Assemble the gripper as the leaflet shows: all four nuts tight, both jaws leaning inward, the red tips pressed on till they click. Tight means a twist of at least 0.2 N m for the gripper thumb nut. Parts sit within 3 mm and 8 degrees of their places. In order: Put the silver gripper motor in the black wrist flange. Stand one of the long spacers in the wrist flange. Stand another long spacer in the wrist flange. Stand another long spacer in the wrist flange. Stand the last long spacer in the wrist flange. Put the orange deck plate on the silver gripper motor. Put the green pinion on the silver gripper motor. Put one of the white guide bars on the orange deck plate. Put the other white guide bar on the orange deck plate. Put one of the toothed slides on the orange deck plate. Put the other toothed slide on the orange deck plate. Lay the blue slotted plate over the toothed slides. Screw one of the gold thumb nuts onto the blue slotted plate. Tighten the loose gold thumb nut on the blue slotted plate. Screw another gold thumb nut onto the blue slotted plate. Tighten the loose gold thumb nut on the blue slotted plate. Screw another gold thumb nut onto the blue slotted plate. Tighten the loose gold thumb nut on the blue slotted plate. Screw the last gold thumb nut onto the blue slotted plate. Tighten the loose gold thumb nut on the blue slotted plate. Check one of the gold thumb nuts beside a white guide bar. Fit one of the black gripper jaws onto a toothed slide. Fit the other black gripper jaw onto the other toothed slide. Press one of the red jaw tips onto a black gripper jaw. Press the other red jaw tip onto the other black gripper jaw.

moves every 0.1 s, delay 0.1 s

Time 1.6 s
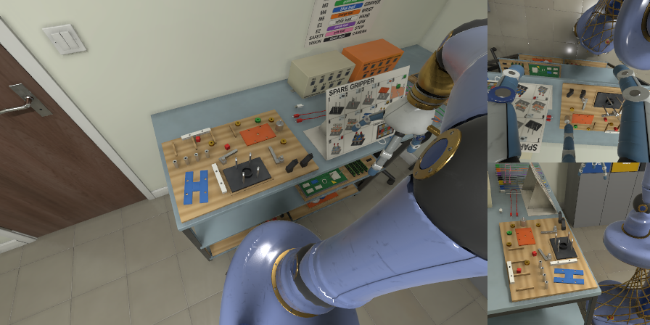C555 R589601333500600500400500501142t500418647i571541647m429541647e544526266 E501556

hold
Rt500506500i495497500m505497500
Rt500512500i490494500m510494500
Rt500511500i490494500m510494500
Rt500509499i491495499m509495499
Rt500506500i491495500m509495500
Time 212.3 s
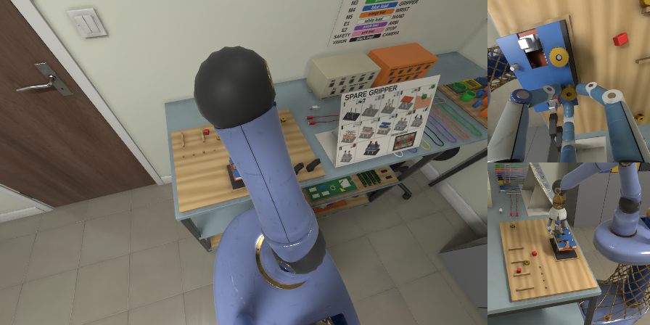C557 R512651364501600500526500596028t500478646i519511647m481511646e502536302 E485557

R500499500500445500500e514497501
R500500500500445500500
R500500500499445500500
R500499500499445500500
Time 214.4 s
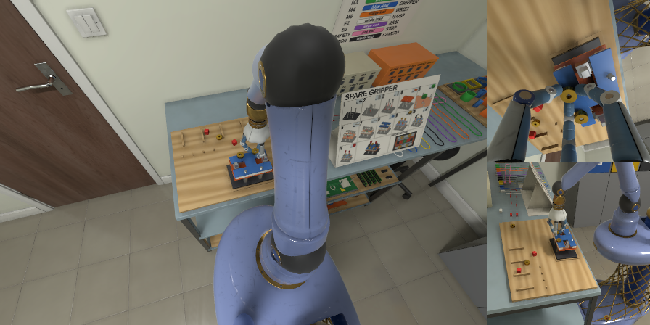C557 R512653364500600500439500421020t500482646i516509647m485509646e518533305 E485557

Rt500505497i491495495m507496496
Rt500509495i485491492m512493493
Ri486492493
R500499500500502501500
R500499500500515501500
R500499500500529500500
R500499500500543499500t500509496i486492493m511493494
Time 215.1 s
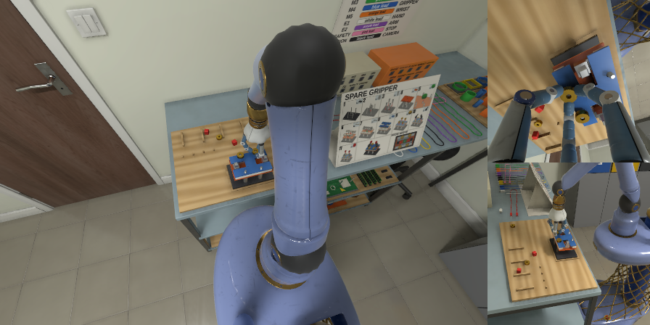C557 R512653364500600500427499431020t500482646i516509646m485509646e517533305 E485557

R500499500500552500500t500511496i484491492m513492493e488501498
R500499500500556500500t500512495i483491491m515491492
R500499500500557500500t500513494i482490490m516491491
R500499500500558500500
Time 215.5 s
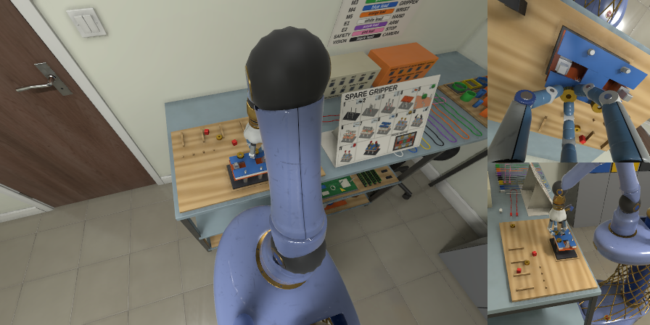C557 R512653364500600500400500503019t500482646i515509647m485509646e512534304 E485557

R500500500500557500500m515491491
R500500499500557500500e485503498
R500499499500557500500
R500499500500557500500
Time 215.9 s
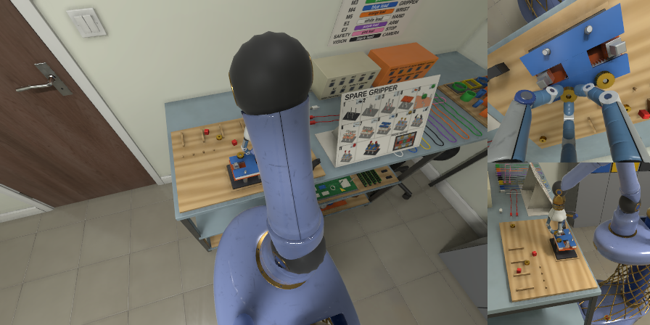C557 R512653364500600500437500578019t500482646i515509646m485509646e507535303 E485557

R500499500500558500500
R500499500500557500500e482506498
R500500500500557500500
R500499500500558500500
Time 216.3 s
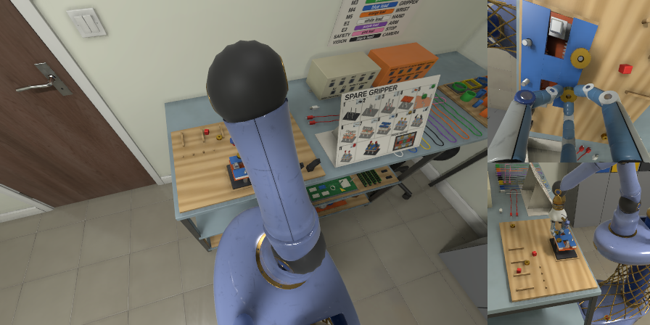C557 R512653364500600500520500598019t500482646i515509646m485509646e499538303 E485557

R500499499500557500500e479509497
R500500499500557500500
R500500500500556500500
R500499500500556500500
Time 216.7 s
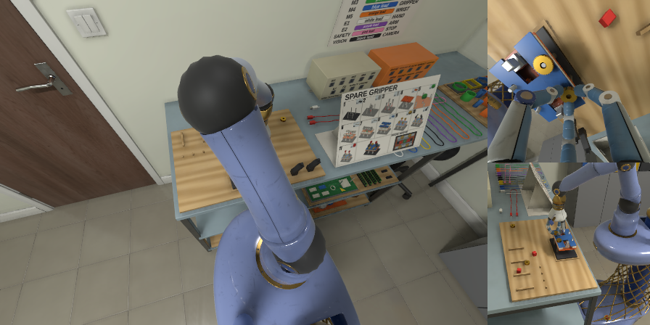C557 R513653364500600500588500548019t500482646i515509646m485509646e490542302 E485557

R500499500500557499500e474516498
R500500500500557499500
R499499500500557500500
R500499500500557500500e476520500
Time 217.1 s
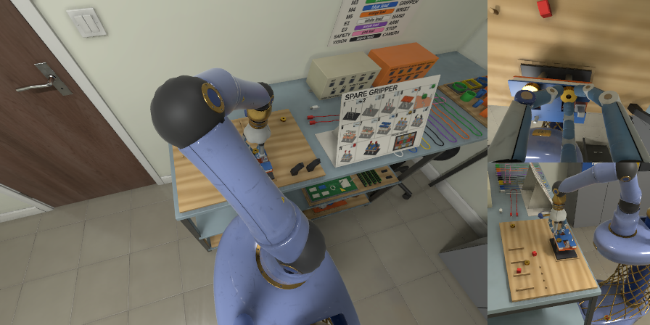C557 R513653364501600500593499464019t500482646i515509647m485509646e480549302 E485557

R500500500500555500500
R500499500500547500500
R500499500500537500500
R500499500500521500500
